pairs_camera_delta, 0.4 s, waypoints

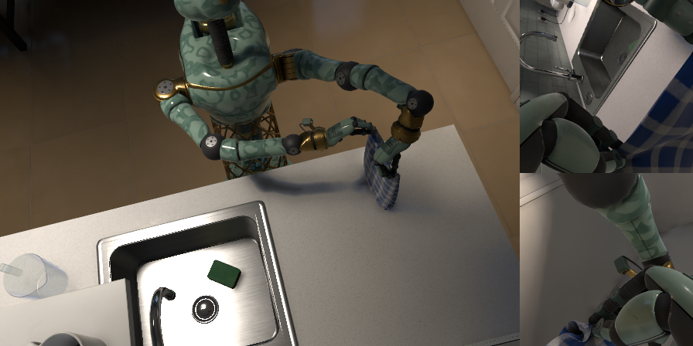R 284 -111 1134, 93 8 36, 36 -42 -83, 0, tips 10 35 104, 18 39 104, 5 44 106. L 318 -1 1080, 36 63 69, 87 -49 -1, 0, tips 13 -29 104, 18 -40 105, 3 -38 106. Camera 2182, -11 -41 -91

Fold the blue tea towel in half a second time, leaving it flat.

R: position x=+2 y=+5 z=+17 rotation rx=+0.0 ry=+0.0 rz=-0.1 thumb thumb_x=+7 thumb_y=+31 thumb_z=-19 index index_x=-2 index_y=-18 index_z=-11 middle middle_x=+0 middle_y=-13 middle_z=-7 | L: position x=+2 y=+5 z=+16 rotation rx=-0.2 ry=-0.1 rz=-0.1 thumb thumb_x=+5 thumb_y=-33 thumb_z=-17 index index_x=-3 index_y=+22 index_z=-13 middle middle_x=+2 middle_y=+10 middle_z=-7
